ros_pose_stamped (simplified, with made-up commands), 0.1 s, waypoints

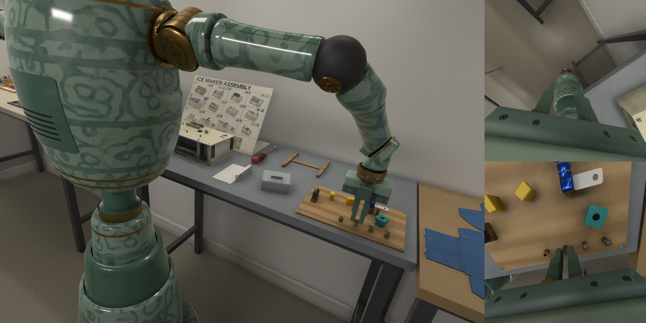R 259 -648 899, 0 0 -100, 1 -100 0, 10. L 254 387 1023, 0 0 -100, 61 -79 0, 38. Base. Camera -461 -666 1332, 80 43 -42, 50 -86 7
right_pose: {position: {x: 0.2590, y: -0.6483, z: 0.8990}, orientation: {x: -1.000, y: -0.004, z: 0.001, w: 0.001}}
right_gripper: {position: 0.0104}
left_pose: {position: {x: 0.2540, y: 0.3871, z: 1.0232}, orientation: {x: 0.947, y: 0.321, z: 0.000, w: 0.001}}
left_gripper: {position: 0.0381}
base: {forward: 0.0000, left: 0.0000, turn_left: 0.000}

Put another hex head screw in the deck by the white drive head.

right_pose: {position: {x: 0.2593, y: -0.6481, z: 0.8935}, orientation: {x: -1.000, y: -0.002, z: 0.003, w: 0.001}}
left_pose: {position: {x: 0.2541, y: 0.3873, z: 1.0233}, orientation: {x: 0.947, y: 0.321, z: 0.000, w: 0.001}}
